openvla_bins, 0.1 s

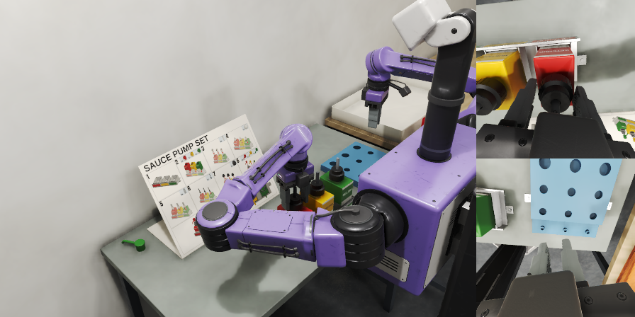R 447 -120 1428, 6 84 54, 51 -49 70, 20. L 164 123 1254, 6 84 54, -89 30 -35, 54. Base. Camera 925, -7 -84 -54

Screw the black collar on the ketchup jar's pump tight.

128 128 128 128 128 128 54 128 128 128 125 94 106 146 128 128 128
